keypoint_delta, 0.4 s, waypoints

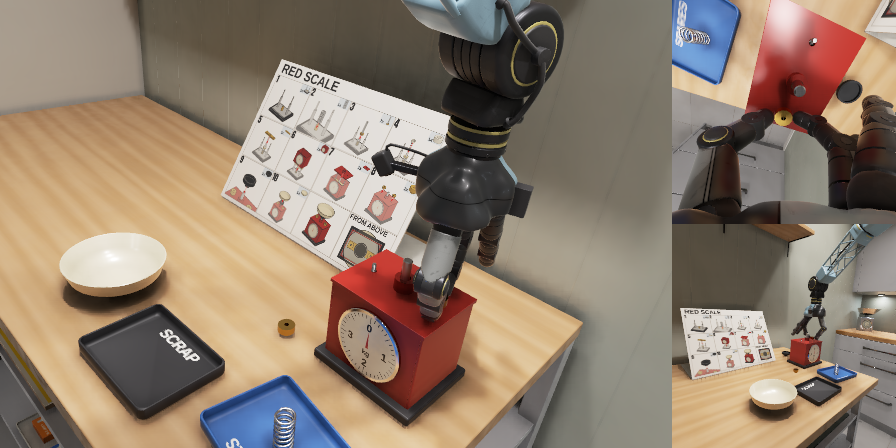R 154 359 508, -1 100 0, 46 0 89, 25, tips 0 -26 176, 30 107 170, 0 22 178, -30 109 170. Camera 514, 5 49 87, 100 -9 0

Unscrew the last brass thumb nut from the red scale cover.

R500500500482500527518500472t500503500i500518487m500498500r500515487
